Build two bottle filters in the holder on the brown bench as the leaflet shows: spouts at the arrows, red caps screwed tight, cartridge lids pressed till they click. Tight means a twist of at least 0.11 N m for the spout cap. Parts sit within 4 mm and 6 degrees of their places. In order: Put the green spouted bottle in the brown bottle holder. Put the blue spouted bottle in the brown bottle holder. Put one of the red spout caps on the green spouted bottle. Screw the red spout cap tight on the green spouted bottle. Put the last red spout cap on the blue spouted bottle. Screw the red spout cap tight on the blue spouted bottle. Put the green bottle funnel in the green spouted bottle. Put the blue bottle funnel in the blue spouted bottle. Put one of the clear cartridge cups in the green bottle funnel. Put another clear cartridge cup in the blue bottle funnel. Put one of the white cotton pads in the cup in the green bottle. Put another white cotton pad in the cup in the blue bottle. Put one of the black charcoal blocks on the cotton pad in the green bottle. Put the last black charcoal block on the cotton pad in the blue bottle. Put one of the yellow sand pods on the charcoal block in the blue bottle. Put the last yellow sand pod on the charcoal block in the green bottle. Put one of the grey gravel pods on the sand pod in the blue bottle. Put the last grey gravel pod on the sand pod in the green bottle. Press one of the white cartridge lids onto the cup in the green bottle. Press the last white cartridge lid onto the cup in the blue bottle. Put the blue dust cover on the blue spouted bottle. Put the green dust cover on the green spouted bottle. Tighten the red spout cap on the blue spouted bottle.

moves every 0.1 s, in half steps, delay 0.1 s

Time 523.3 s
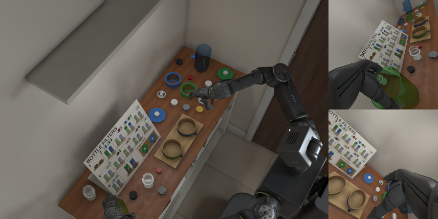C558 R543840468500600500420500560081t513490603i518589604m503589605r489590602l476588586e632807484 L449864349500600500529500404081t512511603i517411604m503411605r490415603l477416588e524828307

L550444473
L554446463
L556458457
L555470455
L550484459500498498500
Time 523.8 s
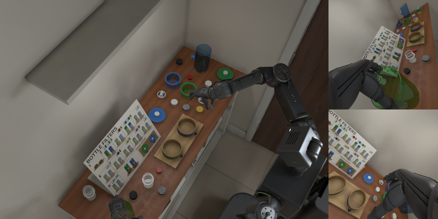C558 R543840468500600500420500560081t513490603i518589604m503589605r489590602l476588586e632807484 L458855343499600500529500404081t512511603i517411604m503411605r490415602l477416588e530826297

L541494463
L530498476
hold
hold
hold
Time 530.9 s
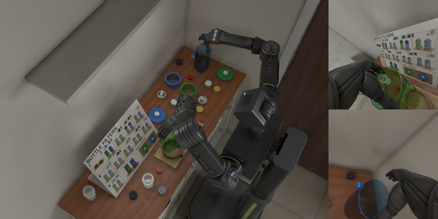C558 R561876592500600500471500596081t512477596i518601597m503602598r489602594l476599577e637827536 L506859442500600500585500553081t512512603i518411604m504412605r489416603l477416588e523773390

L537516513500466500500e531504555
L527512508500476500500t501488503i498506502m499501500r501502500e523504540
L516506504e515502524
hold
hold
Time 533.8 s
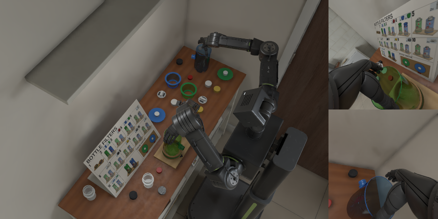C558 R560883591500600500471500596081t512480598i518599599m503599600r490600596l476597579e636828537 L512878445500600500576500565081t513511603i518410604m503412605r490416602l477416588e522781407

hold
Rt500502501i500495503m500497502r500497502l500497502 Lt500492502i499505501
Rt500509505i500489506m500492505r500492505l500492506 Lt500497501i500502501m500501500r500501500l500499500
Rt500512506i500486506m500488505r500488506l500490507 Lt500501500i500499500m500499500r500499500
Rt500509504i500486504m500487503r500488504l500490507 Lt500501499i500498499m500498500r500498500
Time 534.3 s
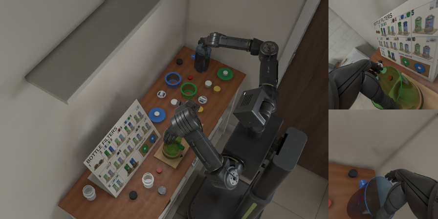C558 R560883591500600500471500596081t512482600i518595601m503596602r490597598l476594581e635828537 L512878445500600500576500565081t513512603i518410604m503412605r490416602l477416588e521782407

Rt500504501i500499500m500493501 Lt500502499i500498499m500497500r500498500l500498499
Rt500510503i500500501m500503499r500497500l500498501 Lt500501499i500495497m500497499r500497500l500498499
Rt500516505i500498501m500503500 Lt500504497i500492495m500493496r500493498l500495497
Rt500518504i500493502m500499500 Lt501509494i500489492m500491494r500490496l500491494
Rt500514504i499491503m500496501r500497501l500502499 Lt498507496i500492494r500491496
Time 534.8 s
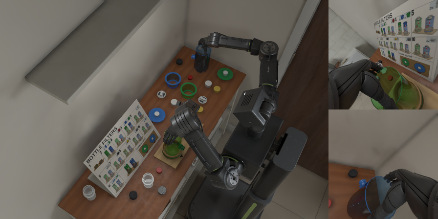C558 R560883591500600500471500596081t512488603i518591603m503591604r490587602l476583588e635828537 L512878445500600500576500565081t513517600i518407603m503407604r490411602l477413586e521782407

R501498496502500500500r500496501 Lt499502499i500497497r500492496
Rt500512503i499491503r500495501 L500500498l500496497
Lt501498500i500501501
Rr501497501 L500496498r500499499
R500490498 L500482498
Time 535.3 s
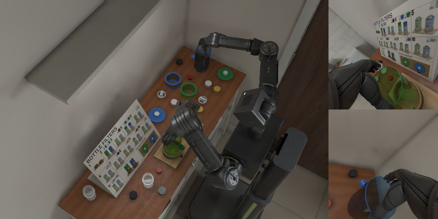C558 R560882591500600500471500596081t513489603i517590604m503589605r489586602l477584588e636828537 L512878445500600500576500565081t512521598i518400598m503400599r490400597l477404579e521782407

R500480498 L500462498
R500466498 L501444496e522470475
R503454496 L501434494e534460472
R503444496 L501438496e536462475
R503440496 L503450496
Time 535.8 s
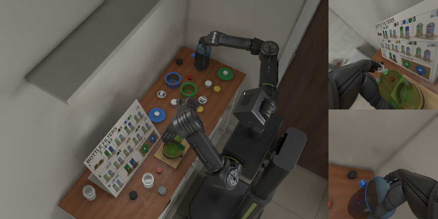C558 R560879591500600500471500596081t513489603i517590604m503589605r490586603l477584588e636827537 L511872445500600500576500565081t513520597i518401598m503400599r490400596l477403579e524778404

R501442496 L502468498
R499448496 L500482498
R499456496
R501468496t499511502i500492502r500498500
hold
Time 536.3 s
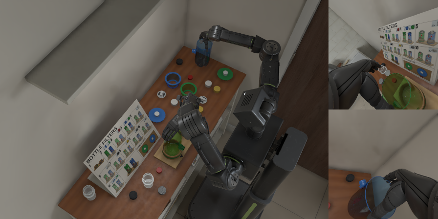C558 R560869591500600500471500596081t513490603i517590604m503589605r490585603l477584588e636825536 L512865445500600500576500565081t513520597i518401598m503400599r490400596l477403579e527775401

R502488498
hold
hold
hold
R494492487500492500500 L493490507500514500500
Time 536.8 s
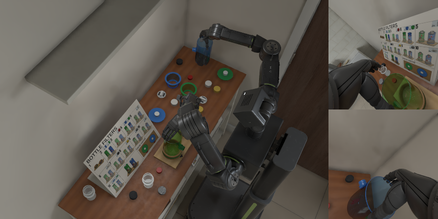C558 R560867591500600500471500596081t512490603i518588604m503589605r490585602l477584588e636825536 L512865445500600500576500565081t513520597i518401598m503400599r490400596l477403579e527775401

R485484476500482500500 L483476518500528500500
R475478462500470500500 L468454530500546500500
R468472451500462500500 L453434536500558500500
R462470440500454500500e506492497 L432416539500566500500
R457466433500448500500e500488498 L420402537502568500500
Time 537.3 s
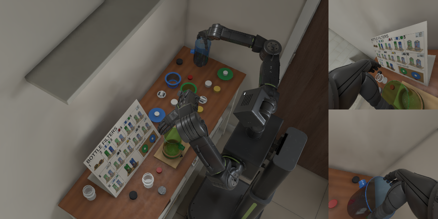C558 R556864586500600500456500590081t512490603i518589604m503589605r490585602l477584588e637825536 L507858450500600500589500545081t513520597i518401598m503400599r490400596l477403579e526774397

R454464427500440502500e500488498 L427398530502562500500
R453466421500436500500 L444404523502550500500
R453468419500434502500 L466430511502532500500
R455470417500434500500
R457472417500434502500t500510503i500494502m501498500r500497501
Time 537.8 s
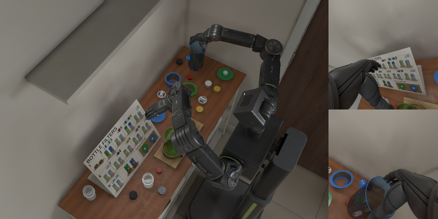C558 R547858572500600501425500566081t512490603i518589604m503589605r490585602l477584588e637823536 L495841455501600500599499512081t513520597i518401598m503400599r490400596l477403579e521773385

R457476415500434500500 L498494498500502502500
R460478414498434500500 L500498498
R464480412498432500500t500515504i499490503m500494502l500498501
R468480411498432500500e480486501
R472484411500432502500
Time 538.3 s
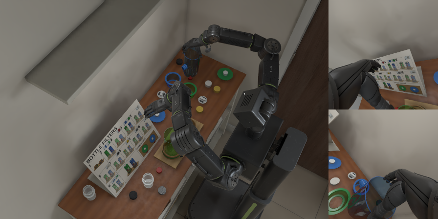C558 R540853556500600501404500528081t512489603i518589604m504588605r490585603l477583589e635822536 L494840455500600500599500510081t513520597i518401598m503400599r490400596l477403579e521773384

R476484412500434502500
R480486410500434502500
R484486411498434500500
R488488410498432500500
R495488408498432500500
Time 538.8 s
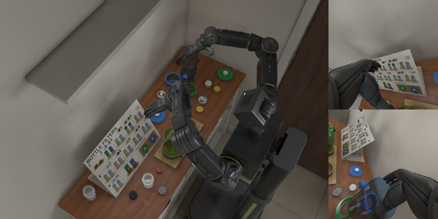C558 R535851540500600501401500484081t513488603i518588605m503587606r489584603l477582589e631820536 L494840455500600500599500510081t513520597i518401598m503400599r490400596l477403579e521773384

R497490407498432500500t499515504m500497500r500499500
R501492405500434500500e467492502
R503494404500434500500e465492501
R504498402500434500500e464492501
R506502400498432500500e462492501
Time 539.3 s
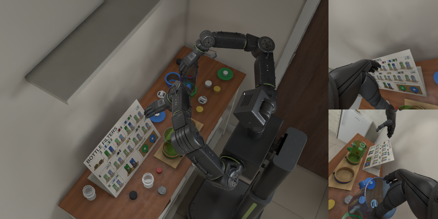C558 R535849523499600501418500443081t512488603i518588605m503587606r489584603l477582589e626819537 L494840455500600500599500510081t513520597i518401598m503400599r490400596l477403579e521773385

R506508398498432498500
R507512394498432498500
R505520392498434498500
R502524387498434500500
R499532389498436500500e430500494
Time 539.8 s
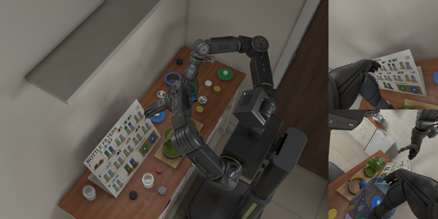C558 R536852503500600500451500413081t512488603i518588605m503587606r489585603l477581589e618818537 L494840455500600500599500510081t513520597i518401598m503400599r490400596l477403579e521773385

R497534393500440500500e426500492
R496536400500446500500e427502490
R494536410500452500500e429504488
R494532424498462500500t501515504r500498500e437504487
R494528439498470500500
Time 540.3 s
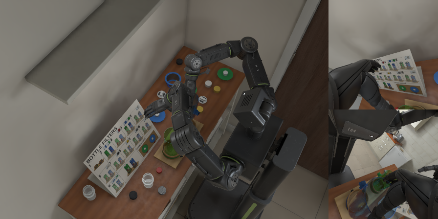C558 R535858484500600501486501401081t512488603i518588605m503587606r489585603l477581589e605818535 L494840455500600500599500510081t513520597i518401598m503400599r490400596l477403579e521773385

R496518459500480500500
hold
hold
hold
hold
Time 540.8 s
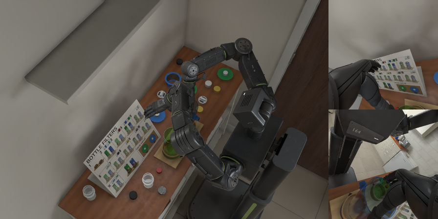C558 R534861478500600500497500400081t512488603i518588605m503587606r489584603l477581589e598818534 L494840455500600500599500510081t513520597i518401598m503400599r490400596l477403579e521773385

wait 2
R501506496498496500500
R499516494498492500500
R499528494498490500500
R499536494t500515504r501497501
R501544496
R503548496
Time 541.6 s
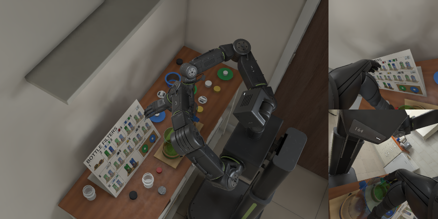C558 R534865477500600499502499400081t513488603i518588605m503587606r489584603l477581589e596821533 L494840455500600500599500510081t513520597i518401598m503400599r490400596l477403579e521773385

R504550499i499492502r500499500
R504548499
R504544499e498514502
R502538498
R502528498
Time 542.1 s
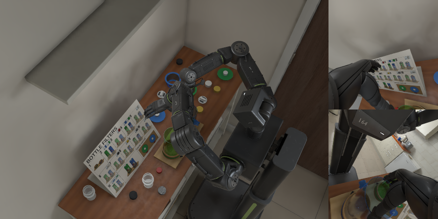C558 R534874477500600499502499400081t513489603i517588605m503587606r489584603l477581589e596825534 L494840455500600500599500510081t513520597i518401598m503400599r490400596l477403579e521773384

R502520498t499511503i500494502m500497500
Rt500503501i500498501m500499500r500499500
Rt500499500i500499500m500501500r500501500
Rt500499500i500501500l500501499
Rt500499500m500502500r500503500l500502499
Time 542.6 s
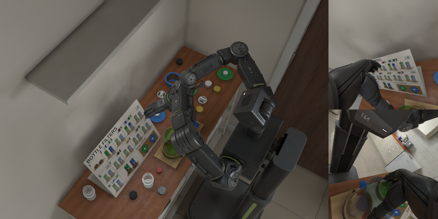C558 R534878477500600499502499400081t513487602i518589604m503588605r489585603l477581589e596826534 L494840455500600500599500510081t513520597i518401598m503400599r490400596l477403579e521773385

Rt500499500i500502499m500503499r500503500l500503498
Rt500495498i500509496m500506497r500508497l500506497
Rt502491494i500512493m500510494r500512494l499516490
Rt500493495i500513492
Rt500498498i500507495r500507496
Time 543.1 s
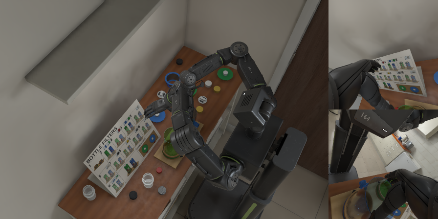C558 R534878478500600499502499400081t513478598i517597600m503596601r489596599l477591584e596826534 L494840455500600500599500510081t513520597i518401598m503400599r490400596l477403579e521773385

Rt498502501i500504497l500503497
Rl500502498
Rt500501500i501502498
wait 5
R503496496
R503482496
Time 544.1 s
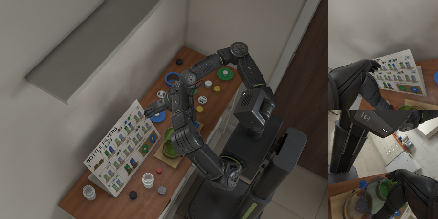C558 R534878477500600499502499400081t513480598i518599600m503600599r489600596l477595581e596826534 L494840455500600500599500510081t513520597i518401598m503400599r490400596l477403579e521773385

R502462498
R500444498
R500434498
R500438498
R502450498
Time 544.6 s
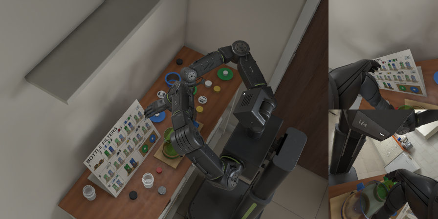C558 R534870477500600499502499400081t513480598i518599600m503600599r489600596l477595581e596824534 L494840455500600500599500510081t513520597i518401598m503400599r490400596l477403579e521773385

R502468498e501482496
hold
hold
hold
hold
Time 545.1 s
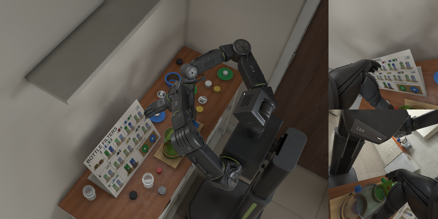C558 R534865477500600499502499400081t513480598i518599600m503600599r489600596l477595581e597821534 L494840455500600500599500510081t513520597i518401598m503400599r490400596l477403579e521773384

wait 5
Ri500502498
Rt500502501i501499500m501499501r500492503
Rt500505503i501495502m501495503r500464502l500484508
Rt501508505i502493504m502492505r501439481l503453504
Rt501508504i501494503m501492505r502447463l506440481
Rt500506502i501497501m501494503r501471462l505457462
Rr501492479l503484469
